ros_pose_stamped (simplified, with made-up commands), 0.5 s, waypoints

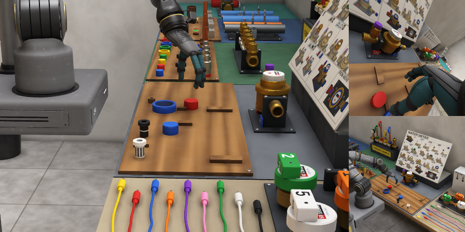R 387 35 908, 1 0 -100, 51 -86 0, 66, tips 13 0 105, 20 78 106, 6 79 105. Base. Camera 389 -1261 1264, -3 95 -32, 100 3 0
pose: {position: {x: 0.3867, y: 0.0350, z: 0.9082}, orientation: {x: 0.964, y: 0.266, z: 0.003, w: 0.000}}
gripper: {position: 0.0661}
thumb: {thumb_x: 0.0126, thumb_y: -0.0003, thumb_z: 0.1046}
index: {index_x: 0.0203, index_y: 0.0782, index_z: 0.1055}
middle: {middle_x: 0.0057, middle_y: 0.0787, middle_z: 0.1050}
base: {forward: 0.0000, left: 0.0000, turn_left: 0.000}

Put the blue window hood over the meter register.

pose: {position: {x: 0.3268, y: 0.0466, z: 0.8647}, orientation: {x: 0.986, y: 0.169, z: 0.000, w: 0.000}}
gripper: {position: 0.0664}
thumb: {thumb_x: 0.0123, thumb_y: -0.0004, thumb_z: 0.1045}
index: {index_x: 0.0203, index_y: 0.0784, index_z: 0.1055}
middle: {middle_x: 0.0056, middle_y: 0.0791, middle_z: 0.1049}
